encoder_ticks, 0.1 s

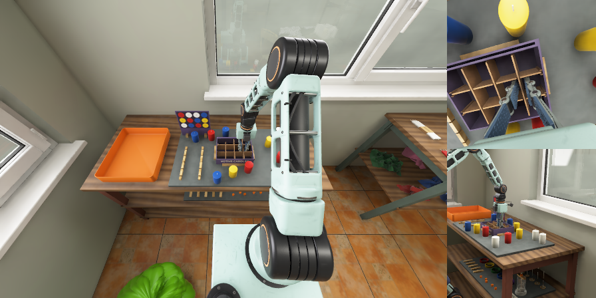R joints 2 47 6 100 -8 34 8, 535 21 51, 0 0 -100, 1 -100 0, 18. Torso joints 346. Base. Head 0 52. Camera -4 135 736, 62 0 -78, 0 -100 0
2073,2578,2117,3186,1956,2434,2140,18,346,0,0,2048,2048,2635

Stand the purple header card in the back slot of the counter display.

2075,2551,2121,3192,1959,2455,2137,18,346,0,0,2048,2048,2635
